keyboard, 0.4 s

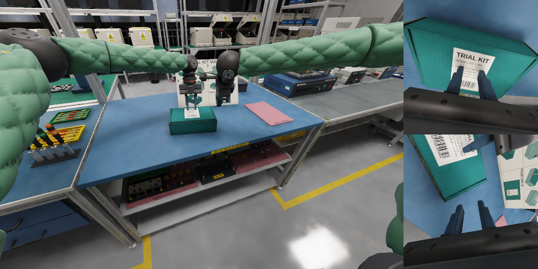R 80 292 620, -6 86 51, -3 -51 86, 30. L -54 356 676, 4 96 -28, 99 0 12, 30. Base. Head -8 38. Camera 455, 0 62 78, 100 0 0

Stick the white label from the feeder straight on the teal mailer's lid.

R> d96 r16 w24 k9 e4 j1 L> d2 f15 s17 i10 j1
